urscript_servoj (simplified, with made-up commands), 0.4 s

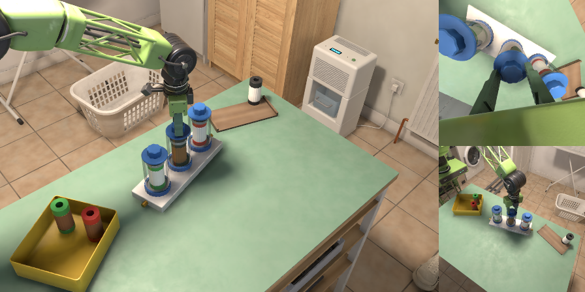R joints 3 46 75 0 59 23, 1005 -45 184, 0 0 -100, 43 90 0, 49. Torso joints 658. Base. Camera 520 -896 1054, 43 58 -69, 82 -58 3
servoj([0.0474, 0.8027, 1.3138, -0.0005, 1.0249, 0.4015])
rq_move(136)
set_torso([0.658])
set_base([0.000, 0.000, 0.0000])

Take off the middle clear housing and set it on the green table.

servoj([0.0472, 0.8024, 1.3137, -0.0009, 1.0256, 1.0530])
set_base([0.000, 0.000, 0.0001])
